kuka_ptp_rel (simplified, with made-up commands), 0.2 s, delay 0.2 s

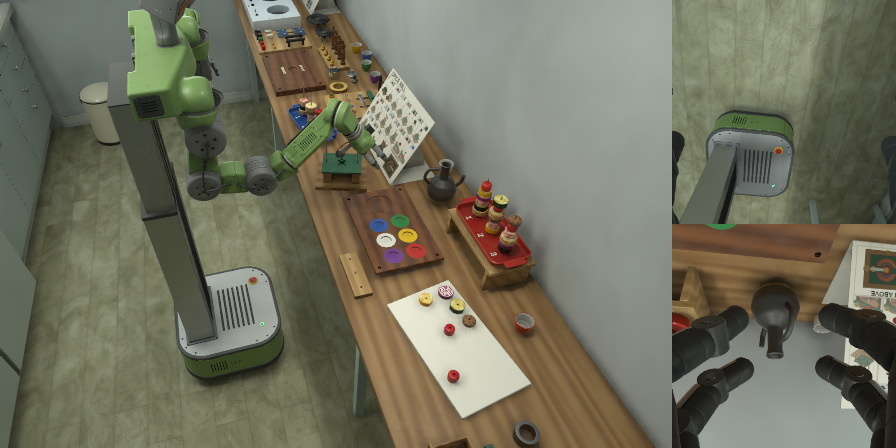R joints 2 -12 82 63 48 -122 -56, 606 -186 1120, 57 8 -82, -15 99 -1, 41, tips 19 -28 147, 18 29 147, -18 28 147, -18 -28 147. L joints 89 29 69 1 137 124 -126, 96 749 1009, 0 0 -100, 100 10 0, 126, tips 18 74 147, 18 -74 147, -18 -74 147, -18 74 147. Torso joints 745. Base. Camera 109 -1420 2141, 20 68 -71, 96 -28 0

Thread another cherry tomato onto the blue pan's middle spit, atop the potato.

R: PTP_REL {A1 -0.10, A2 0.11, A3 -0.06, A4 -0.09, A5 -0.10, A6 0.03, A7 0.04}
R: GRIP(40.9)
L: PTP_REL {A1 -0.05, A2 0.19, A3 -0.28, A4 0.01, A5 0.03, A6 -0.08, A7 0.09}
SET_base({forward 0.1, left -58.7, turn_left -0.09})
